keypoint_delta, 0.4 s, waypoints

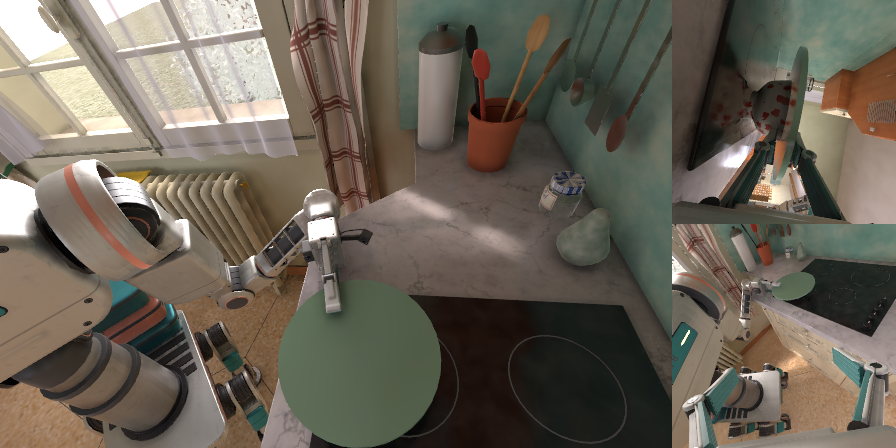R -503 272 -117, 51 66 55, 66 10 -74, 144. L -86 483 265, 12 -3 -99, -1 -100 3, 23. Camera 556, -12 71 69, 99 17 0

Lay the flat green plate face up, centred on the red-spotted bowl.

R500500500497499504503500497 L500501500501483501500516500
